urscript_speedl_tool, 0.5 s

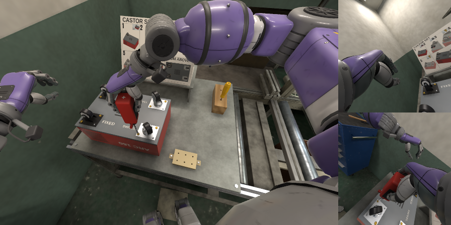R -128 307 246, -4 100 -8, -100 -4 -1, 35, tips 18 20 125, 24 71 126, 7 70 125, -10 44 56. L -362 275 297, -8 71 70, 9 71 -70, 17, tips 15 -31 124, 21 -63 125, 4 -63 126, -13 -64 121. Base. Head -17 53. Camera 636, 0 80 60, 100 0 0

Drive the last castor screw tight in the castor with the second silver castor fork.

speedl(in_tool([-0.001, -0.001, 0.008, 0.00, 0.00, 0.00]), a=5) # right
rq_move(201) # right
set_thumb([0.000, 0.000, 0.000]) # right
set_index([0.000, 0.000, 0.000]) # right
set_middle([0.000, 0.000, 0.000]) # right
set_ring([0.000, 0.000, 0.000]) # right
speedl(in_tool([0.000, 0.000, 0.000, 0.00, 0.00, 0.00]), a=5) # left
rq_move(208) # left
set_thumb([0.000, 0.000, 0.000]) # left
set_index([0.000, 0.000, 0.000]) # left
set_middle([0.000, 0.000, 0.000]) # left
set_ring([0.000, 0.000, 0.000]) # left
set_base([0.000, 0.000, 0.000])
set_head([0.00, 0.00])
